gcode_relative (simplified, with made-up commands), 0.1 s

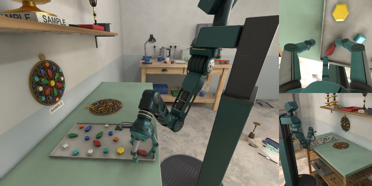R 116 430 29, -5 16 -99, 30 -94 -17, 64, tips 0 -41 152, 35 20 152, -35 20 152. Base. Camera -153 714 478, 63 -66 -40, -72 -69 0

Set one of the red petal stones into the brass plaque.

G91 G1 X-0.3 Y0.0 Z-1.0 A0.0 B0.0 C0.0 S56.1
M100 (thumb) 0.0 1.1 0.0
M100 (index) -1.0 -0.5 0.0
M100 (middle) 1.0 -0.5 0.0
